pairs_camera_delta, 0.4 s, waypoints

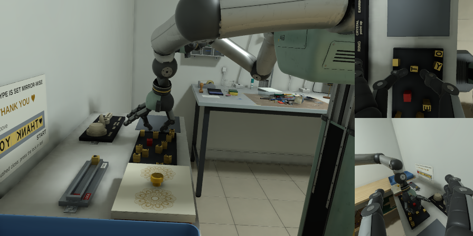R -13 -276 1077, -45 28 -85, -89 -6 45, 126, tips 0 -75 145, 23 74 147, 0 74 147, -23 74 147. L -73 32 987, -15 80 58, 98 17 1, 25, tips 0 22 145, 23 -102 129, 0 -20 146, -23 -102 129. Base. Camera 1152, 7 -96 -27

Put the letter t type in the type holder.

R: position x=+0 y=+0 z=+0 rotation rx=+0.1 ry=+0.0 rz=+0.0 | L: position x=-2 y=+13 z=+10 rotation rx=+0.0 ry=-0.3 rz=+0.2 grip=-3 thumb thumb_x=+0 thumb_y=-3 thumb_z=+0 index index_x=+0 index_y=+0 index_z=+0 middle middle_x=+0 middle_y=+3 middle_z=+0 ring ring_x=+0 ring_y=+0 ring_z=+0 | base forward=+0 left=+0 turn_left=+0.0
